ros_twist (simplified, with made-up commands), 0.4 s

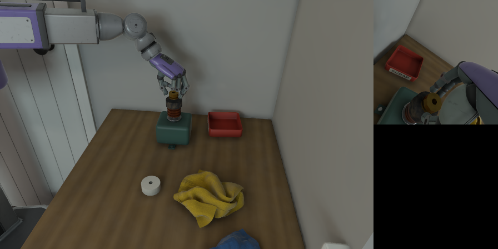R 575 435 938, -1 1 -100, 99 17 -1, 36, tips 15 22 122, 24 73 123, 6 73 123, -9 31 78, -18 32 69. Camera 938 -260 1353, -34 75 -57, 91 42 1

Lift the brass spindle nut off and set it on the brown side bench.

twist: {linear: {x: 0.001, y: 0.000, z: 0.000}, angular: {x: 0.01, y: -0.01, z: -1.93}}
gripper: {position: 0.036}
thumb: {thumb_x: 0.000, thumb_y: 0.000, thumb_z: 0.000}
index: {index_x: 0.000, index_y: 0.000, index_z: 0.000}
middle: {middle_x: 0.000, middle_y: 0.000, middle_z: 0.000}
ring: {ring_x: 0.000, ring_y: 0.000, ring_z: 0.000}
little: {little_x: 0.000, little_y: 0.000, little_z: 0.000}
